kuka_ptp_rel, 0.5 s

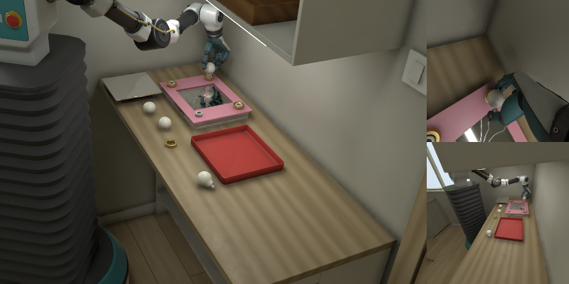R joints 38 27 52 18 -78 11, 513 -491 94, -34 17 -93, 82 -43 -38, 55, tips 15 12 124, 24 82 125, 6 82 126, -10 40 66, -21 39 60. Torso joints 431. Base. Camera -1415 -756 1033, 83 10 -55, 16 -99 6

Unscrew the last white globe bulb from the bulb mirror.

PTP_REL {A1 1.71, A2 -3.05, A3 -2.99, A4 -12.45, A5 -8.99, A6 58.97}
GRIP(54.5)
